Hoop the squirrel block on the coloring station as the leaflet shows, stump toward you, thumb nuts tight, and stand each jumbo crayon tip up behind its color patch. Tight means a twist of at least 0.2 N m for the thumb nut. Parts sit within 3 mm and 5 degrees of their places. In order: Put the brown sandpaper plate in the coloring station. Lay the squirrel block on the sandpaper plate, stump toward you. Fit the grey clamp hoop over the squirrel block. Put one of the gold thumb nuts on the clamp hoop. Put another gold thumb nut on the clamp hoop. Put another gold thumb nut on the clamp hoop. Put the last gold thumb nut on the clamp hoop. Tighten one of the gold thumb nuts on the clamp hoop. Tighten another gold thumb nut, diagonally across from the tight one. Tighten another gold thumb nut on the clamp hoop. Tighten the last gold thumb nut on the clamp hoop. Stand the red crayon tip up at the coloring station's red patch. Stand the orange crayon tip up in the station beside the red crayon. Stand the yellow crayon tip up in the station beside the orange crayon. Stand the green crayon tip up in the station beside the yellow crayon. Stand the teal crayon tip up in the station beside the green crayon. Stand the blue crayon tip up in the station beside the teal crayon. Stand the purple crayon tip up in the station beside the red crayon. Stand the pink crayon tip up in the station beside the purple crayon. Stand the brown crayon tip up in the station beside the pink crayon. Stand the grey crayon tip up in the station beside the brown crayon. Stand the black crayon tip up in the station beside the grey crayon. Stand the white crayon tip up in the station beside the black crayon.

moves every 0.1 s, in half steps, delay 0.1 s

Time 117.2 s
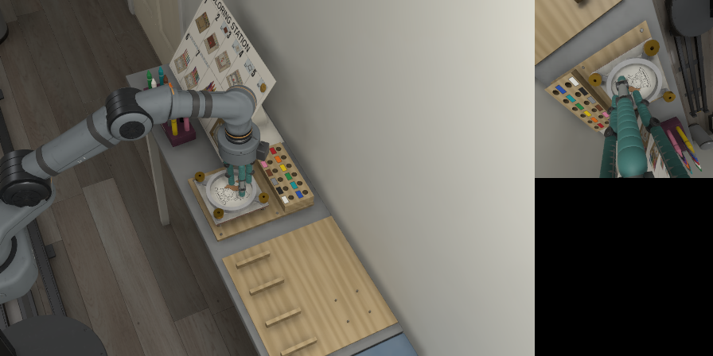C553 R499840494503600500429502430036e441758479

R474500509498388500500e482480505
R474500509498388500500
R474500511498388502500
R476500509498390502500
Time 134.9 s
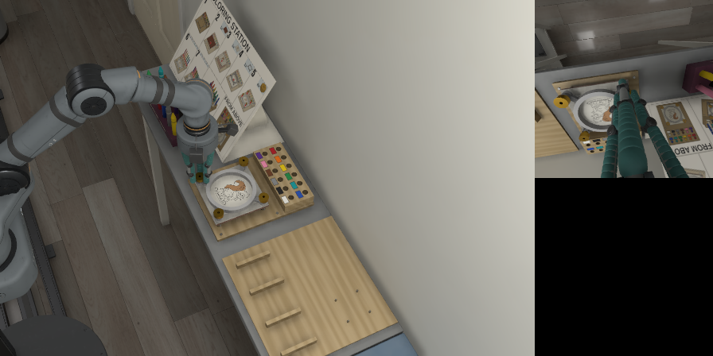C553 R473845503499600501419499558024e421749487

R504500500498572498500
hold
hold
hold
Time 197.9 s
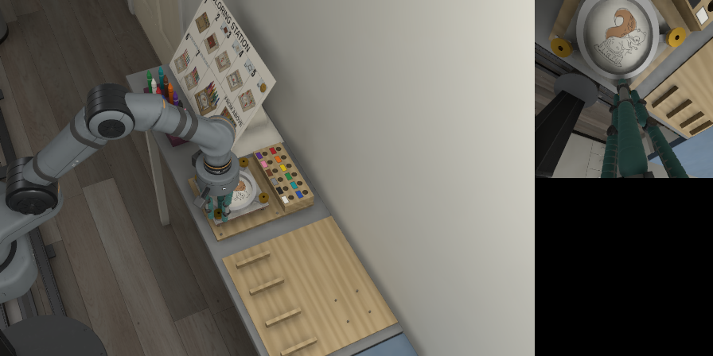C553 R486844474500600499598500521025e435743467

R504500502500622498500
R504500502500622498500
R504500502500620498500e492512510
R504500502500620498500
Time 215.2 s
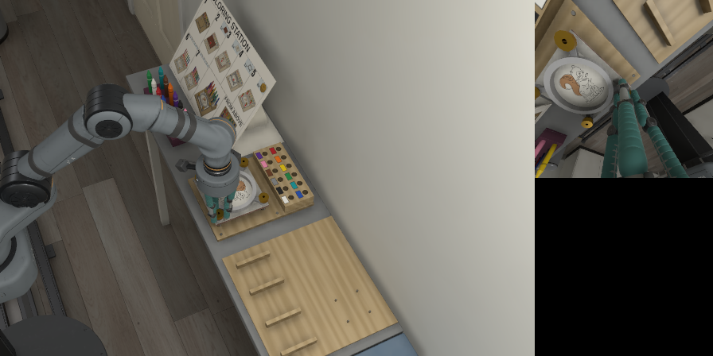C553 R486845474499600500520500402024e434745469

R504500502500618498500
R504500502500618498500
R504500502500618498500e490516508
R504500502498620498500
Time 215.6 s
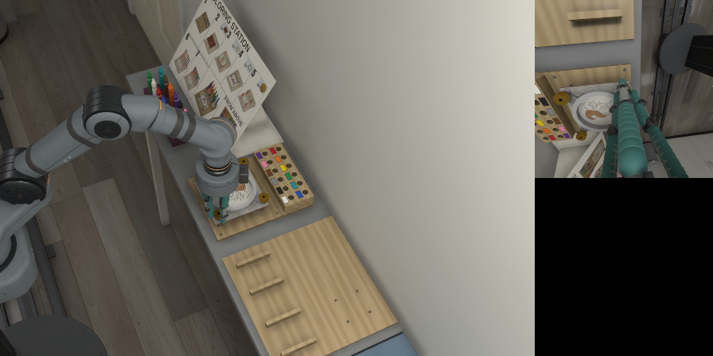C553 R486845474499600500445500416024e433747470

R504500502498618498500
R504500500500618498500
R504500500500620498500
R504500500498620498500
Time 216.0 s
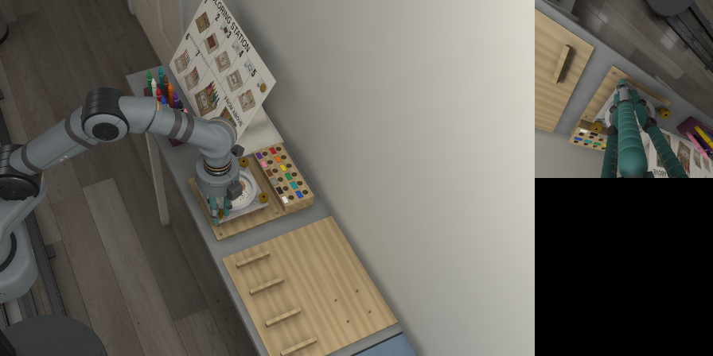C553 R486845475499600500401499490024e432750471

R504500500498620498500
R504500500498618498500
R504500500498618498500
R504500500498620498500
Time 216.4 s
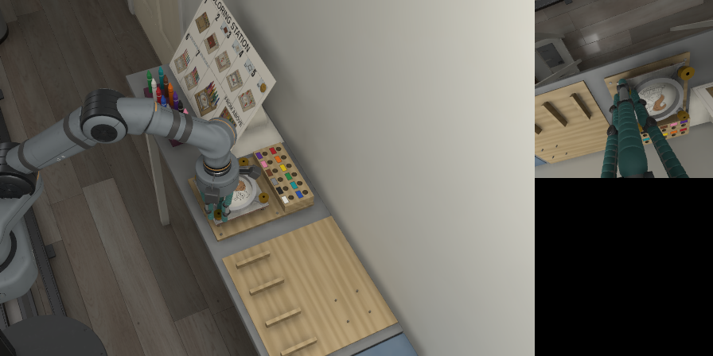C553 R486845475500600500438499578024e431752472

R504500500498612500500
R504500500498570500500
R504500500500528500500
hold
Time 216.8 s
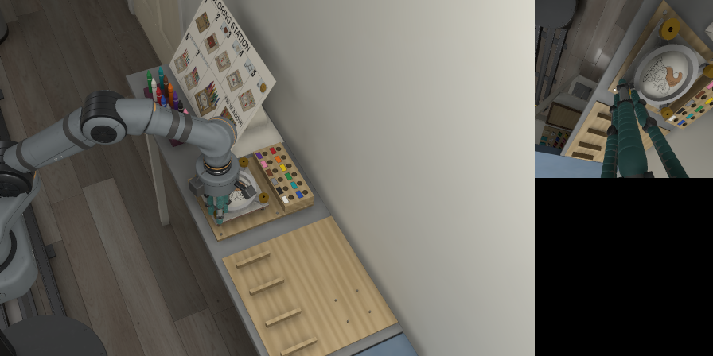C553 R486845475499600500485500599025e431753472

R504500498500504498500
hold
hold
R504500500500524500500e496512502
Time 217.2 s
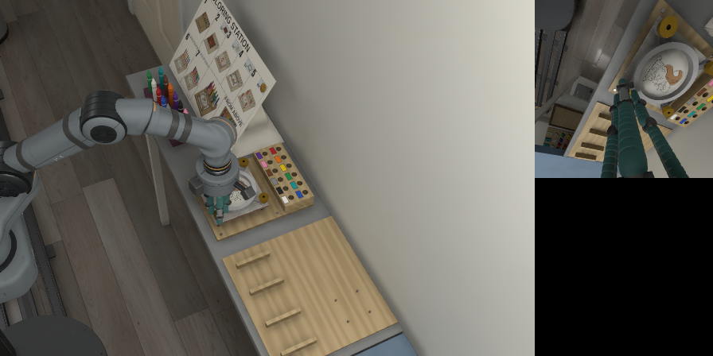C553 R486845475500600500486500599024e430753472

R502500500500544500500
R502500498500536498500
R502500500
hold
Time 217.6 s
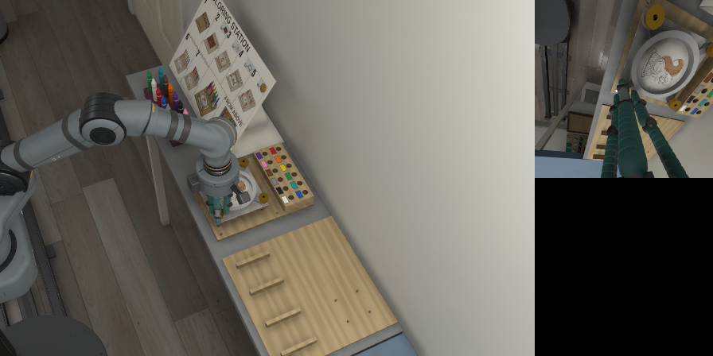C553 R486845475500600500506500600025e430755472

hold
R502500500500502500511
hold
hold
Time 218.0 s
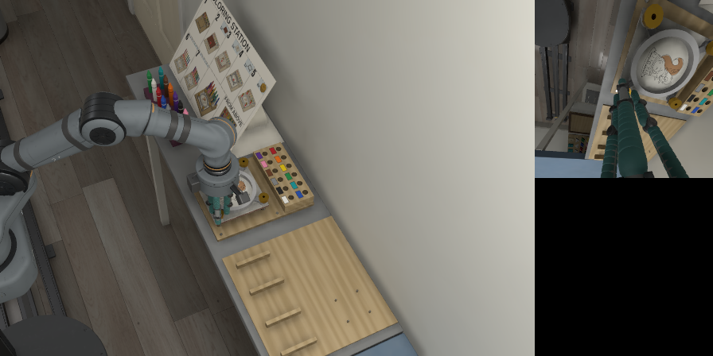C553 R487845475500600500507500600032e430755472

hold
R500494500
R500484500
R500476500
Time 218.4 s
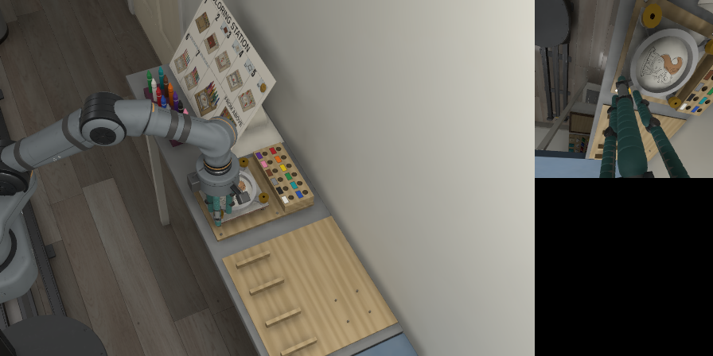C553 R487844475500600500508500600036e430755472

R500476500
R500482500
hold
hold
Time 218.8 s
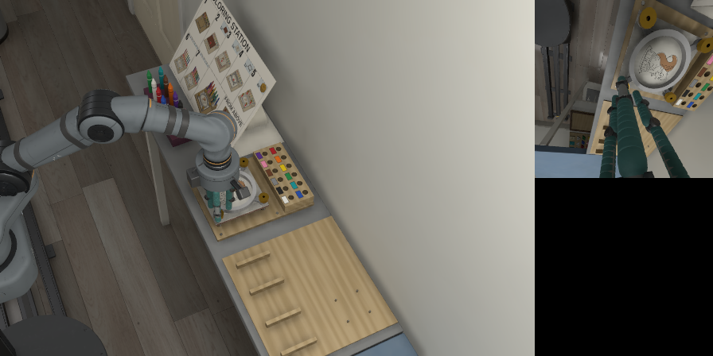C553 R487840474500600500508500600036e429753472

hold
R500498502
R500496506498494500500
R499494516496482498500
R497490526494470498500
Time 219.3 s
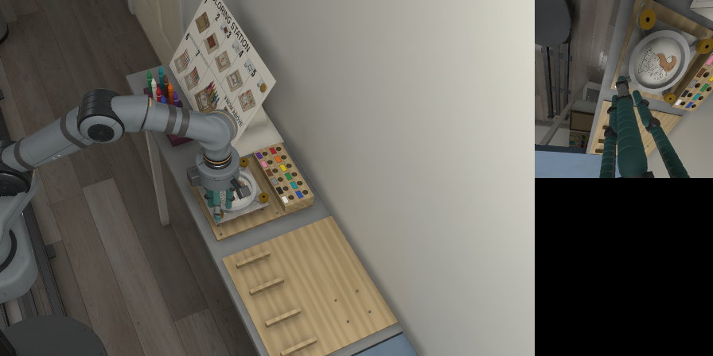C553 R487839475500600499506501600036e429752473

R495486538492458496500
R496480548490446496500e485478533
R492476558488434496500e481474537
R491472566486424495500e474474541
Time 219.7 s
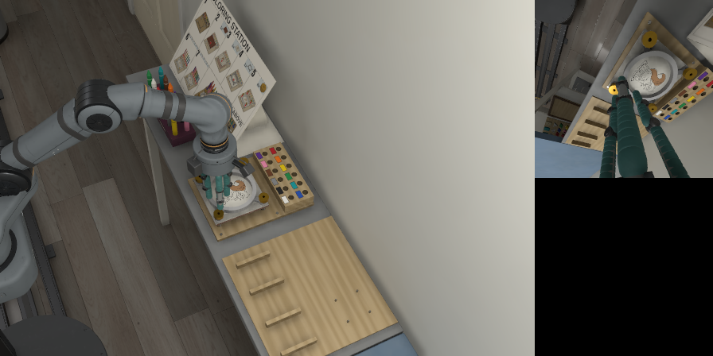C553 R486836483503600494475507597036e427750478

R487468575484414495500e468474543
R481462581480406495500e462472544
R477460587478400495500e456470542
R472458593476394495500e451470538
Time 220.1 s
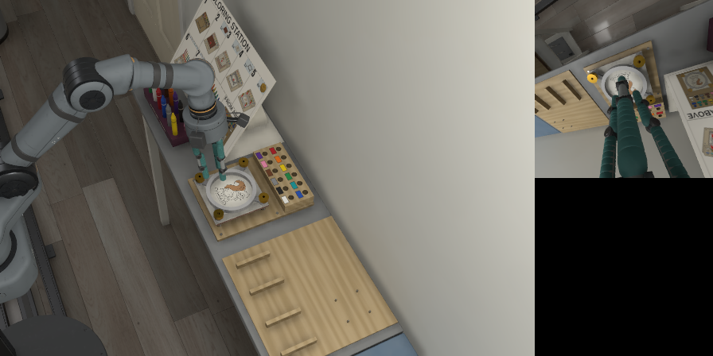C553 R483829499514598486423519561036e420744488

R464452597472388493500e445468532
R458450596470386493500e441472526
R452450596468386491500e439474518
R446450596466386489500e440472510
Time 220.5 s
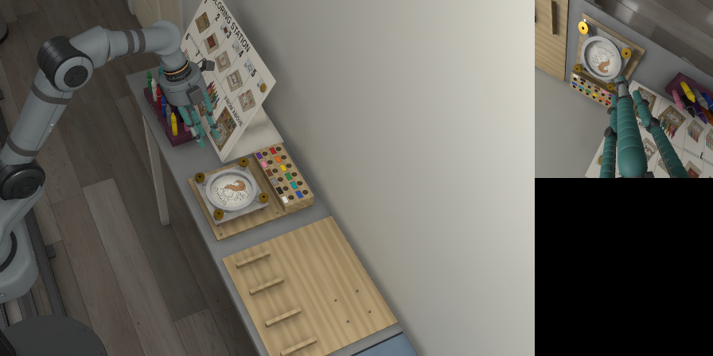C553 R475818522534593485409528469036e404736496

R440448594463386487500e440474502
R435448589463390487500e444476494
R429450583463394485500e447478486
R427452577465398481500e453480480
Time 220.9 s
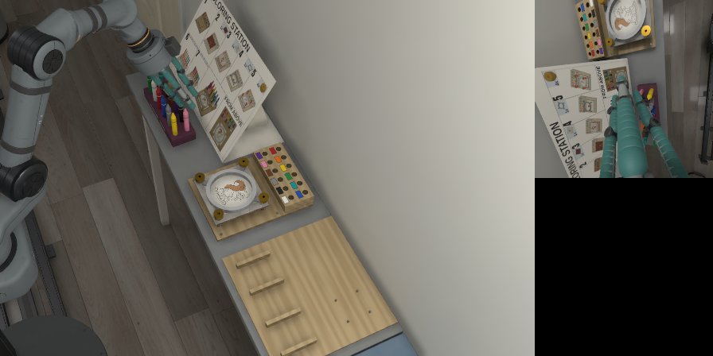C553 R463808540550587495459518411036e394732496

R427456569465406479500e459484478
R428460561467414479500e465486475
R432464551471424481500e471488475
R436468543475434481500e477488475
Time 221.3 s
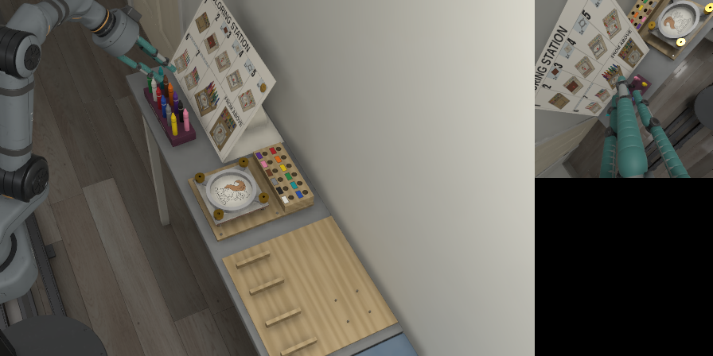C553 R447798555560579513530493405036e385728491

R443472534479444481500e483490477
R453478526483454485500e487494480
R463484521486464489500e491496484
R473488515490474490500
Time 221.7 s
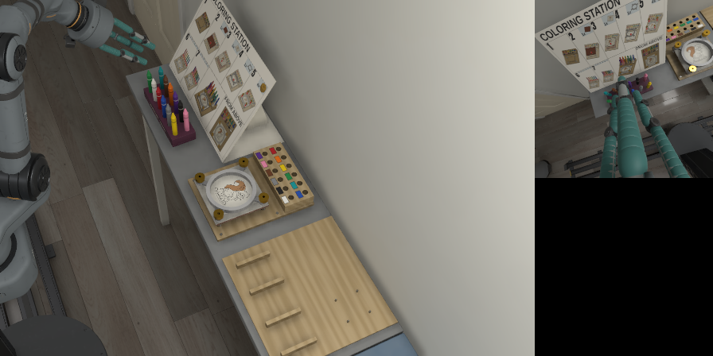C553 R435792563562573528565471430036e381726486

R486494509496486494500
R494498502
hold
R500500500500500502500
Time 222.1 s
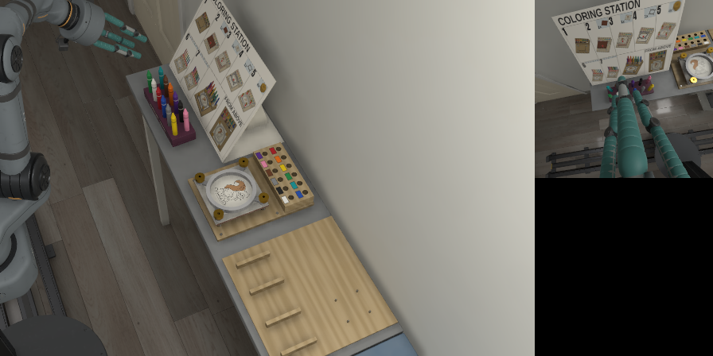C553 R431790565562571532572465440036e380725484

hold
hold
R502508500e500508500
R500520500e500522500
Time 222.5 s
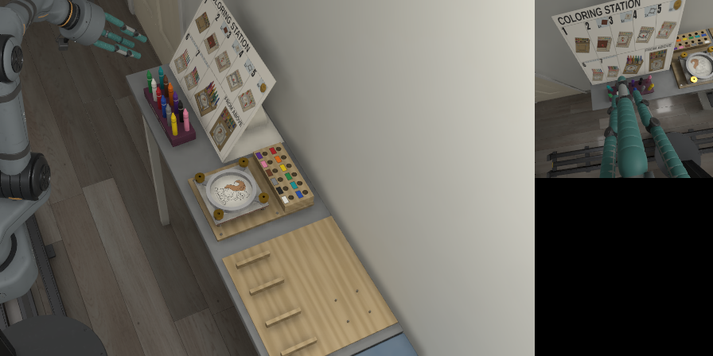C553 R431790565561572532572465440036e380725484

R500534500e500536500
R500544500e500542500
R500554500e500544502
R500552500e500544502
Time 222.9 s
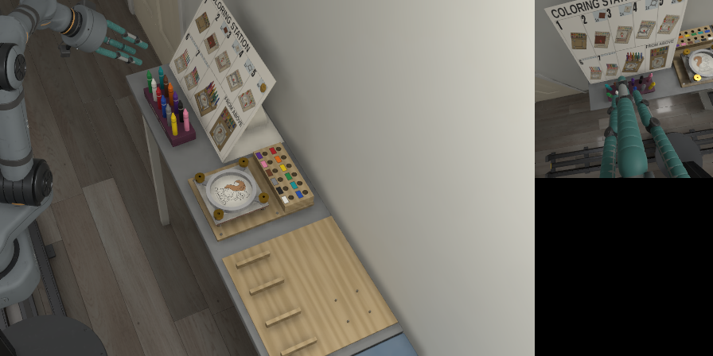C553 R431797565561572532572465440036e380732484

R500546500e500544502
R500544500e500542500
R500542500e500542500
R500542500e502542500
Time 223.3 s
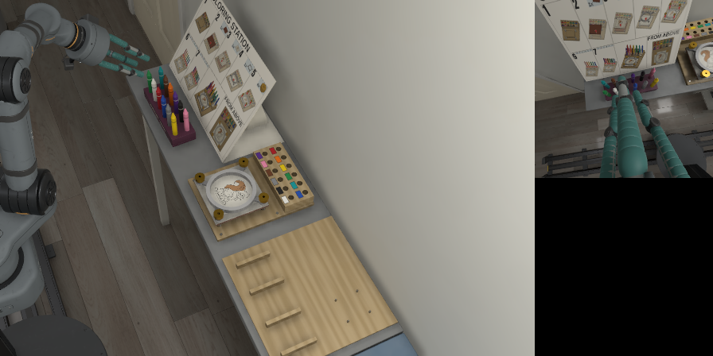C553 R431808565561572532572465440036e380741485

R500540500e500542500
R500540500e500542500
R500540500e500542500
R500536500e500542500
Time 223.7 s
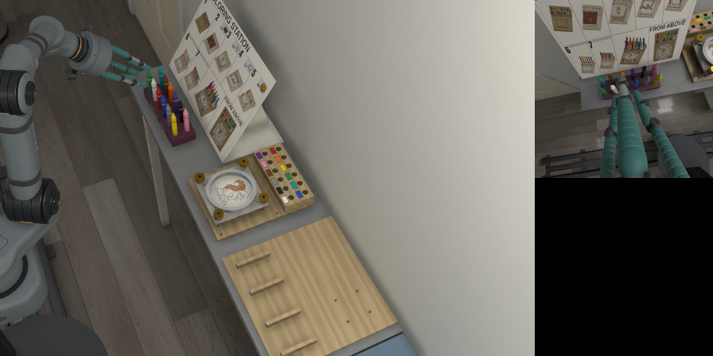C553 R431817565561572532572465440036e380751485

R500524500e500538498
R500510500
hold
hold
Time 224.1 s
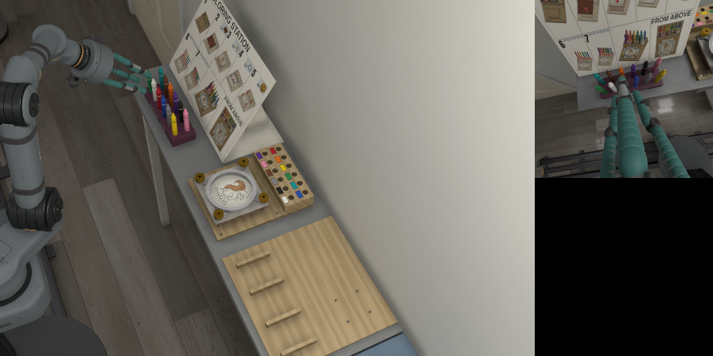C553 R431822565561572532572465440036e380758484

hold
hold
R506512504500500500488
R514522507
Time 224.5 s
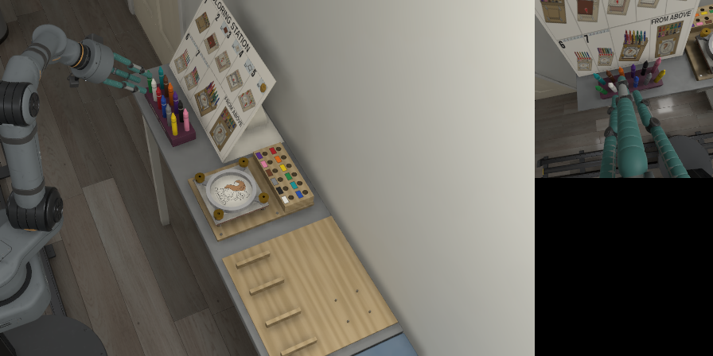C553 R431823565561572532572466440036e380758484

R518526509
R516522507
R508512504
hold
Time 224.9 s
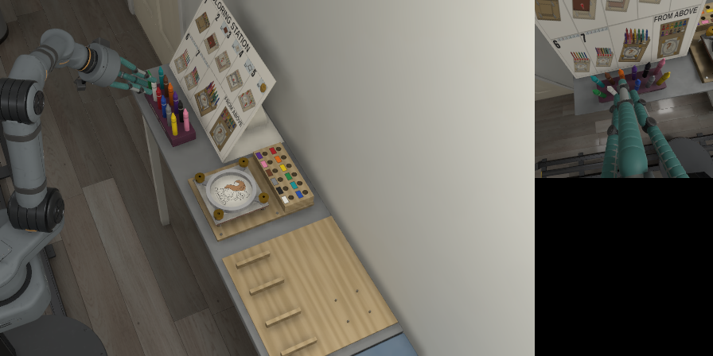C553 R434828567561572532572465440024e381759487

hold
hold
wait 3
R508510506
R516522509500502498500
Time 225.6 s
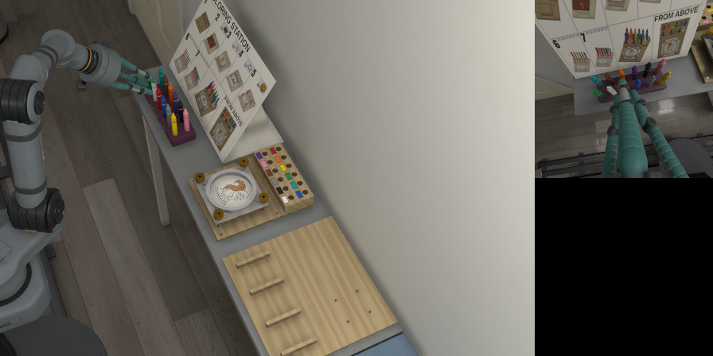C553 R434828567561572532572466440024e382759487

R524528511
R523528513
R522524511
R518520509
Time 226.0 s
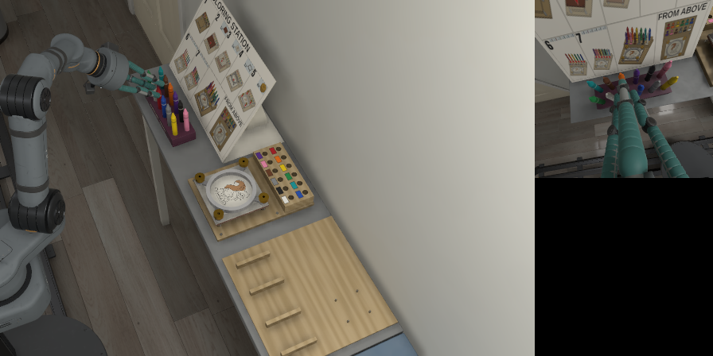C553 R439834570562572531571465439024e384761492

R510512506
R502504502
hold
hold
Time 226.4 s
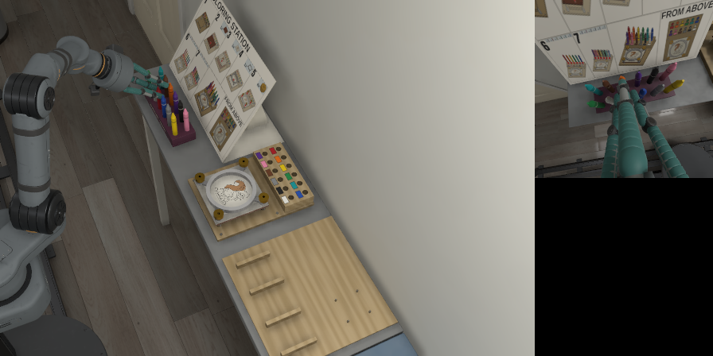C553 R441836571562572532571465439024e385762494

R500500500500500500488
hold
hold
hold
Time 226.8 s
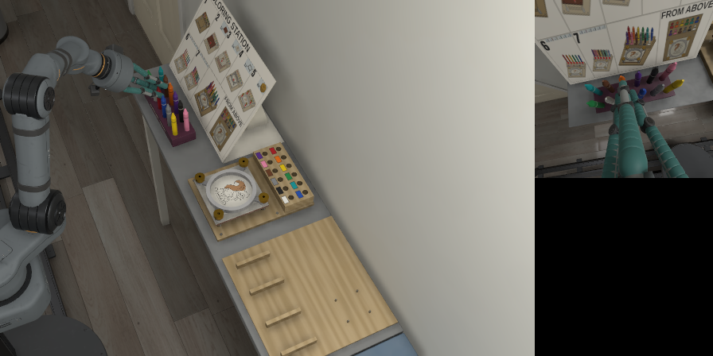C553 R441836571562572532571465439017e385762494

hold
R500500500500500500494
R500496500
R500482500
R500464500
